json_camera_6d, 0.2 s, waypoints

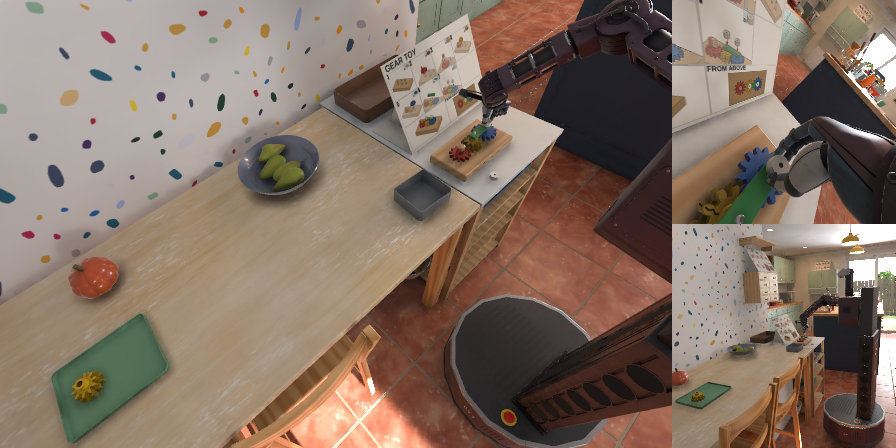R 480 -329 1054, 11 58 81, 60 -69 41, 20, tips 13 23 105, 20 55 105, 5 56 105, -8 34 54, -18 33 48. Base. Camera 809, -11 -58 -81
{"arm": {"position": [0.480, -0.329, 1.054], "rotation": [-0.790, -0.443, 0.424, 0.604, -0.685, 0.408], "gripper": 0.020, "thumb": [0.013, 0.023, 0.105], "index": [0.020, 0.055, 0.105], "middle": [0.005, 0.056, 0.105], "ring": [-0.008, 0.034, 0.054], "little": [-0.018, 0.033, 0.048]}, "base": [0.000, 0.000, 0.000]}

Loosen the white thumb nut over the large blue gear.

{"arm": {"position": [0.481, -0.328, 1.054], "rotation": [-0.983, -0.058, 0.173, 0.147, -0.812, 0.565], "gripper": 0.005, "thumb": [0.013, 0.032, 0.102], "index": [0.019, 0.050, 0.104], "middle": [0.005, 0.052, 0.103], "ring": [-0.008, 0.034, 0.052], "little": [-0.018, 0.033, 0.046]}, "base": [0.000, 0.000, 0.000]}
